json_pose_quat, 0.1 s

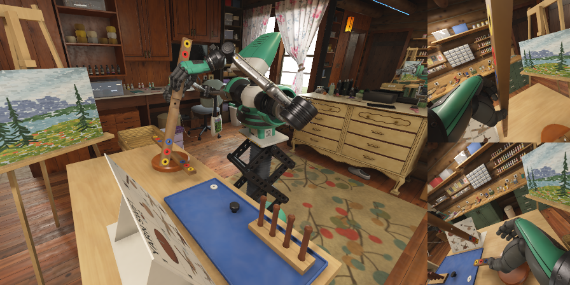R 489 -82 337, 0 91 -42, 100 0 0, 56, tips 15 12 124, 21 82 126, 4 82 125, -12 83 122, -27 85 109. L 532 212 424, 40 -32 -86, -91 -11 -39, 28, tips 15 -25 124, 20 -70 125, 3 -68 125, -12 -63 122, -27 -65 109. Base. Camera 707 1015 536, -34 -86 -39, -93 37 1
{"right": {"position": [0.489, -0.082, 0.337], "rotation": [0.379, -0.596, -0.598, -0.380], "gripper": 0.056, "thumb": [0.015, 0.012, 0.124], "index": [0.021, 0.082, 0.126], "middle": [0.004, 0.082, 0.125], "ring": [-0.012, 0.083, 0.122], "little": [-0.027, 0.085, 0.109]}, "left": {"position": [0.532, 0.212, 0.424], "rotation": [0.026, -0.697, 0.666, -0.265], "gripper": 0.028, "thumb": [0.015, -0.025, 0.124], "index": [0.020, -0.070, 0.125], "middle": [0.003, -0.068, 0.125], "ring": [-0.012, -0.063, 0.122], "little": [-0.027, -0.065, 0.109]}, "base": [0.000, 0.000, 0.000]}

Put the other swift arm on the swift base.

{"right": {"position": [0.489, -0.082, 0.338], "thumb": [0.015, 0.011, 0.124], "ring": [-0.012, 0.082, 0.122]}, "left": {"position": [0.521, 0.160, 0.440], "rotation": [-0.026, -0.666, 0.677, -0.312], "gripper": 0.013, "thumb": [0.017, -0.053, 0.114], "index": [0.021, -0.050, 0.119], "middle": [0.004, -0.059, 0.122], "ring": [-0.012, -0.062, 0.122]}}
